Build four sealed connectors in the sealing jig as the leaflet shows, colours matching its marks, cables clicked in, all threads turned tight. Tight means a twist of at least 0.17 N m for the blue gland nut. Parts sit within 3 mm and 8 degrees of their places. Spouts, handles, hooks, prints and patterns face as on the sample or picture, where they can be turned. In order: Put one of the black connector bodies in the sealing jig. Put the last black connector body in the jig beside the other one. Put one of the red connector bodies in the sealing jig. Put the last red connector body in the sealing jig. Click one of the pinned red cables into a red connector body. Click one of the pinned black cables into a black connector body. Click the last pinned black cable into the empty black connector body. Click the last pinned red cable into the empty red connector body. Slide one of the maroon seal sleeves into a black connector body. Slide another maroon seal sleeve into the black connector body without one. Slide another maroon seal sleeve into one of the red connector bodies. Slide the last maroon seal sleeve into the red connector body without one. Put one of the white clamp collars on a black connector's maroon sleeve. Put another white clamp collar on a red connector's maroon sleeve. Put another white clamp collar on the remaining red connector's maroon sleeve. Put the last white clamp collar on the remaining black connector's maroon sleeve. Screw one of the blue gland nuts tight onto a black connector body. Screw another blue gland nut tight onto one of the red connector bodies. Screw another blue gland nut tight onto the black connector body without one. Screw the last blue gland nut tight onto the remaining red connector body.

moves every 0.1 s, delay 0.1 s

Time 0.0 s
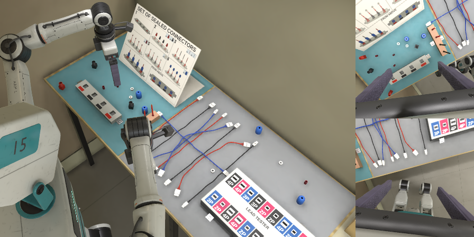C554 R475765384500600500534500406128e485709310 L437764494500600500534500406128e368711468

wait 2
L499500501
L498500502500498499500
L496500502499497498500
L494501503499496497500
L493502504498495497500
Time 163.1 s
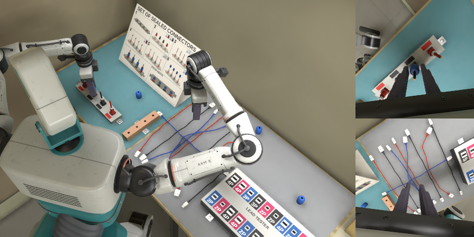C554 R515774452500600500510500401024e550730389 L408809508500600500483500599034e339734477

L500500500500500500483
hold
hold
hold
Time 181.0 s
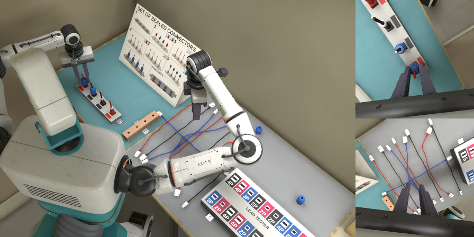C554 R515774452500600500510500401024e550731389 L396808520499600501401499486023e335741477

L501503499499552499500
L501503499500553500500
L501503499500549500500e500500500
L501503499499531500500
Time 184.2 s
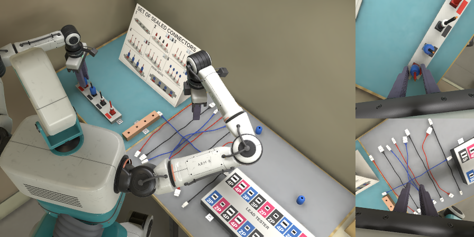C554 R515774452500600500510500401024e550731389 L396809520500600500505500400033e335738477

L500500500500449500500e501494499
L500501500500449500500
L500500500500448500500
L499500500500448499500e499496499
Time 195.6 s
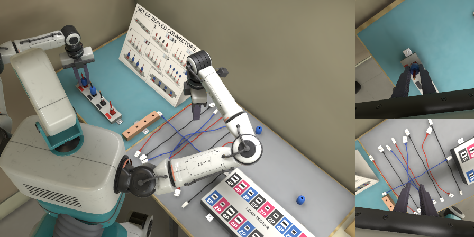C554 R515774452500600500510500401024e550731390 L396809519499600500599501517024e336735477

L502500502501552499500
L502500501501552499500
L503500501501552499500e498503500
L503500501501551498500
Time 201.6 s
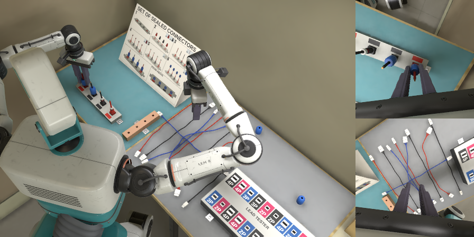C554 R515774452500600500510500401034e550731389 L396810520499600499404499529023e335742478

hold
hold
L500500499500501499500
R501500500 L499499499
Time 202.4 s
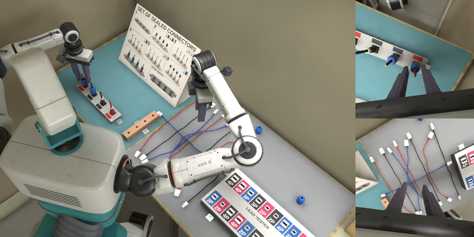C554 R526776454500600500520500402042e551734387 L397800520500600500403500525034e335737477

R550518509500487500500 L489464490500492500500
R550522508500486499500 L478473480500492500500
R549524508501485499500 L470478473500492500500
R548525508501484499500 L467480469499491500500e464493480
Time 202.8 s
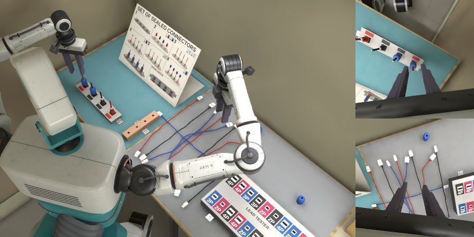C554 R545784457499600499538500407042e552739386 L390787514500600501401500514034e326733472

R548526508500484499500e500504504 L465482467499491501500
R547527509500485499500e499502508 L464484466499492501500
R546528509501486499500 L464485466499492500500
R544530508501487499500 L464486467499492500500
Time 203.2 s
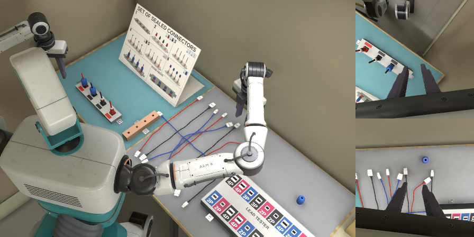C554 R568797461499600499560500420042e552741389 L373779497500600501400500500034e310732461

R538527507500488498500 L468487470499493500500
R529523506500489498500 L473490475499494501500
R516515504501493499500 L483494484
hold
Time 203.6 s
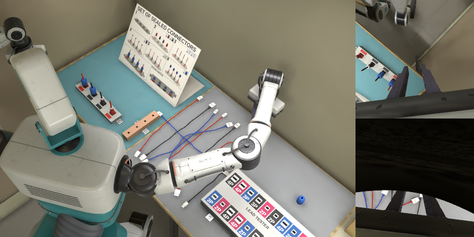C554 R581807463500600499571500430042e551743395 L362774487500600501400500491034e301734452

hold
hold
R500510502
R500520504 L500500500
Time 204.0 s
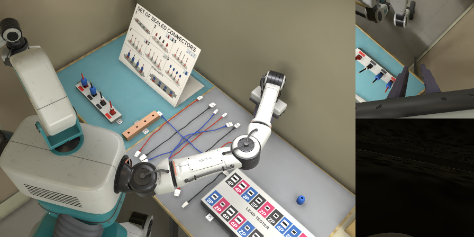C554 R581808464500600500572500430042e551744395 L362774486500600500400500491034e301734452

R500524503
R500521501
R500512500
R500504499
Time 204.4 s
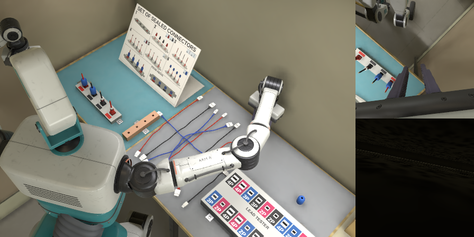C554 R581817465500600500572500430042e551747396 L362774486500600500400500491034e301734452

hold
hold
R500500501500500500475
hold
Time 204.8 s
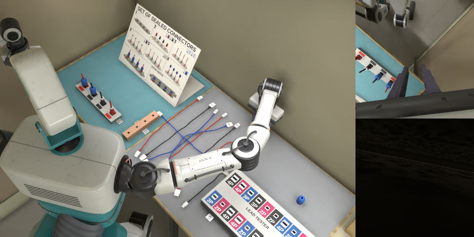C554 R581817465500600500572500430042e551747396 L362774486500600500400500491034e301734452

hold
hold
hold
hold
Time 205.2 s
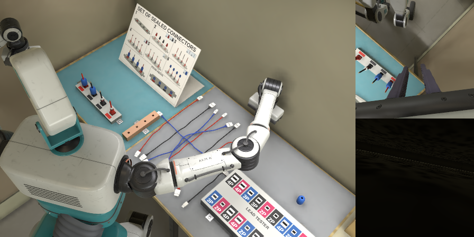C554 R581817465500600500572500430024e551747396 L362774486500600500400500491034e301734452

R500497500500499500500
R498485500500496500500
R494471501500492500492
R483463503500490500500
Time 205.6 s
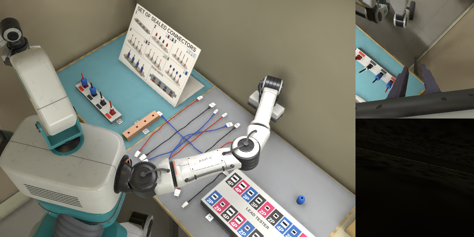C554 R580811465500600500576500435023e551745395 L362774486500600500400500491034e301734452

R472461506499490500500
R462466508499490500500e498487500
R455474509500489500500e498486499
R452480509500488501500e498490502
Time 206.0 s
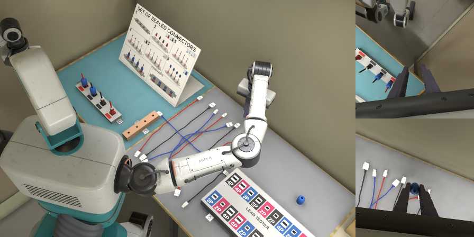C554 R564796468501600500585499448023e550739395 L362774486500600500400500491034e301734452

R451484510499488501500
R450488511499488501500
R449490510500487501500
R448492510500486501500
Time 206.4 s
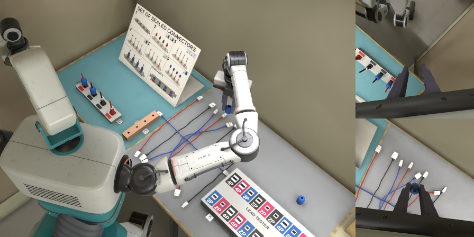C554 R542790472501600500594499465023e549736399 L362774486500600500400500491034e301734452

R449494511500486501500
R449496511500486501500e491491518
R448497511500486501500
R448497511500485500500
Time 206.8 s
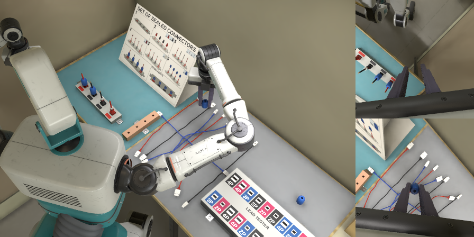C554 R516788477501600500599499489023e545733407 L362774486500600500400500491034e301734452

R448498510500485500500
R448499510500485501500
R448499511500485501500e481492526
R449500511500485501500e478492527
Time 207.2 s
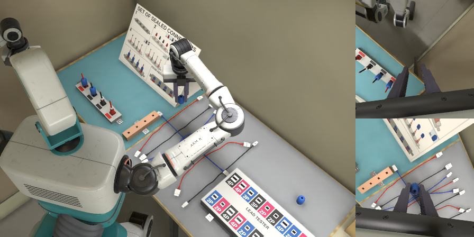C554 R493787481501600500599499513023e537730419 L362774486500600500400500491034e301734452

R449500511500485501500e476495528
R449501511500486500500e474497528
R448501511501486500500e471496527
R448502511501486501500e469496526
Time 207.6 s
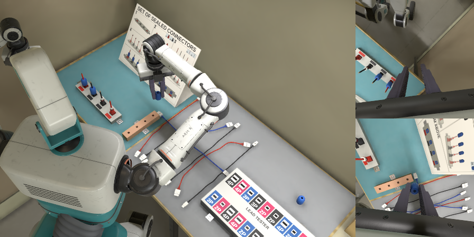C554 R473788485501600500595499532023e524728431 L362774486500600500400500491034e301734452

R448502511500487501500
R448502510500488501500
R448502510500488500500
R449502511501488500500
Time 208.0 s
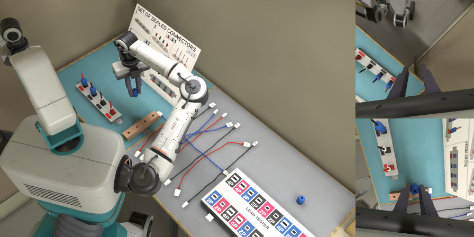C554 R450789489501600499587500549023e507727442 L362774486500600500400500491034e301734452

R449502511501489501500
R449502511501490501500
R450502511501490500500
R458501509501490500500
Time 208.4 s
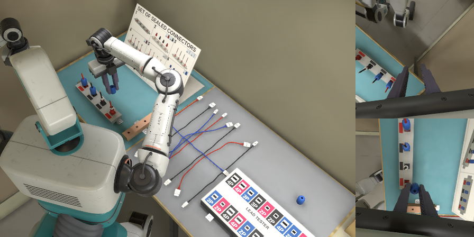C554 R425790494501600499576500565023e487729449 L362774486500600500400500491034e301734452

R469501506501491501500
R484500504500494501500
R495500502500498500500
hold
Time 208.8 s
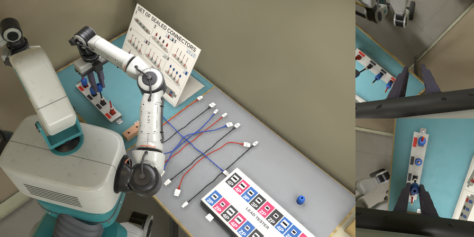C554 R419790495500600500572500570023e478730450 L362774486500600500400500491034e301734452

hold
hold
hold
R500509499
R500519498
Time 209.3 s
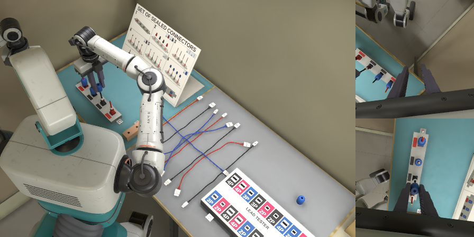C554 R419791495500600500572500570023e478731450 L362774486500600500400500491034e301734452

R500521498e505507501
R500518500e503504500
R500514500e502505501
R500513500
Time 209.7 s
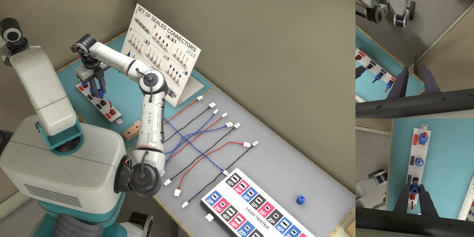C554 R419799495501600500572500570023e479733451 L362774486500600500400500491034e301734452

R500516500
R499520500
R500518500500500501500
R500515499
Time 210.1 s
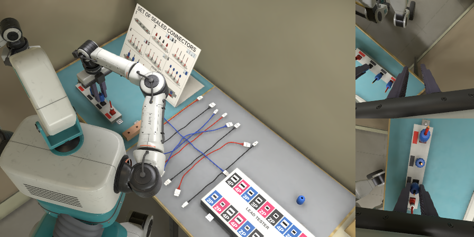C554 R419807495500600500572500570023e480737452 L362774486500600500400500491034e301734452

R500508499
hold
hold
R500503499
R500499500
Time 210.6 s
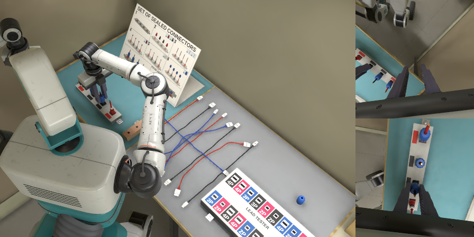C554 R419807495500600501572500570023e481737452 L362774486500600500400500491034e301734452

R500498501
R500499502
R501501502
R501503501
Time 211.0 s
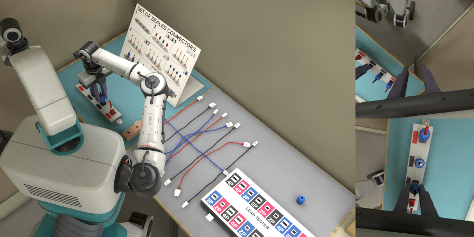C554 R419807495500600500572501570023e480738452 L362774486500600500400500491034e301734452

R500505500
R500507500
hold
hold
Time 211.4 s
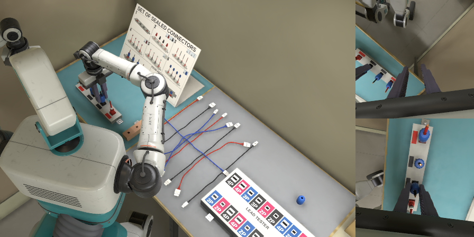C554 R419808496500600500572500570023e480738452 L362774486500600500400500491034e301734452

hold
R500502500500522500500
R500502500500543500500
R500501500500551500500
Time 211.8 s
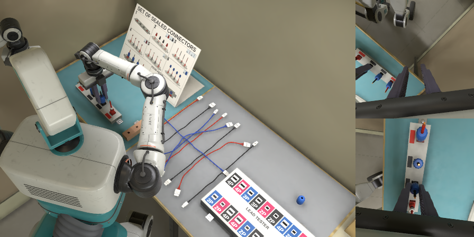C554 R419808496500600500585500552023e480738452 L362774486500600500400500491034e301734452

R500501500500552500500
R500502500500552500500e498494499
R500502500500552500500
R500501500500552500500
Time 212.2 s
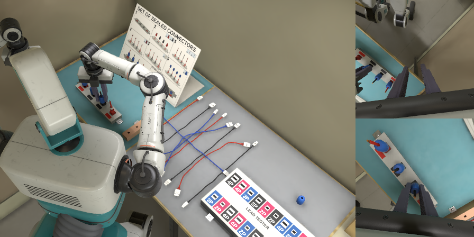C554 R419808496500600500597500477023e480735451 L362774486500600500400500491034e301734452

R500501500500552500500
R500501500500552501500
R500501500500553501500e498493499
R500501500500553500500
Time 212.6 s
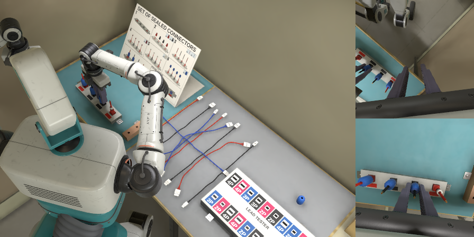C554 R419808496500600500553500415023e479733451 L362774486500600500400500491034e301734452

R499501500500552500500
R500501500500552501500
R500501500500552501500
R500501500500552500500e495491498
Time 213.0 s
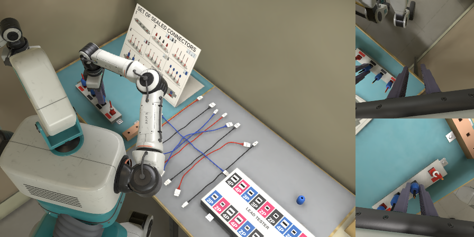C554 R419808495500600500477500403023e478730450 L362774486500600500400500491034e301734452

R499501501500552500500
R500501501500552500500
R500501501500552500500
R500501500500552500500
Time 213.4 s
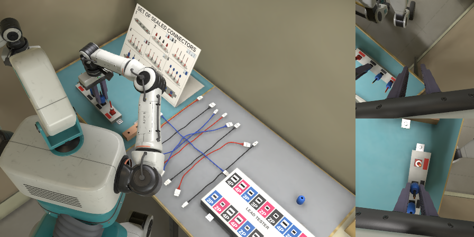C554 R419808496500600500415500447023e476727449 L362774486500600500400500491034e301734452

R500501500500552500500e494489496
R500501500500552500500
R500501500500552499500
R500501500500552499500
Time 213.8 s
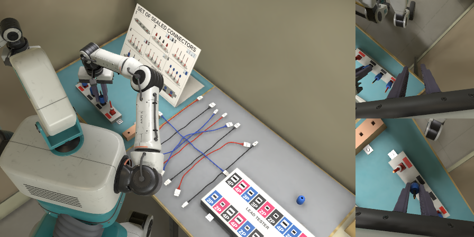C554 R419809496499600500403500523023e474723447 L362774486500600500400500491034e301734452

R500501500500552500500
R500501500500552500500e499498499
R500501500500551500500
R501501500500551500500e501501501
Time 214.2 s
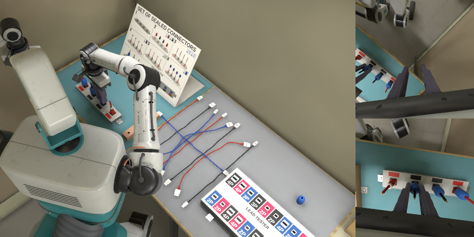C554 R419809496500600500447500585023e472721446 L362774486500600500400500491034e301734452

R501501500500551500500
R501501500500552500500
R500501500499548499500
R500501500499530499500
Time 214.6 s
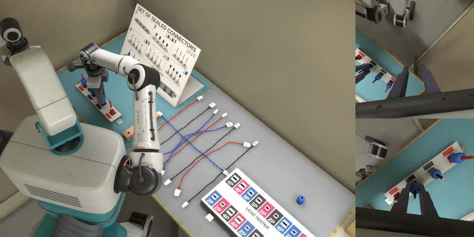C554 R419809496499600500522500598023e471719445 L362774486500600500400500491034e301734452

hold
hold
hold
R501501500500500500510
hold
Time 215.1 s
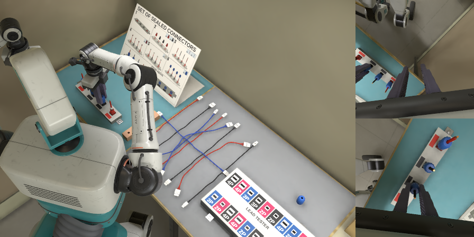C554 R419809496500600500539500592023e470719445 L362774486500600500400500491034e301734452

hold
R500501500
R500500500500487500500
R500500500500465500500
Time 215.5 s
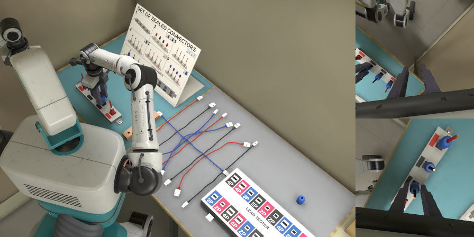C554 R419809496500600500525500597033e471719445 L362774486500600500400500491034e301734452

R500499500500451500500
R500499500500446500500
R500500500500446500500
R499501500501446500500
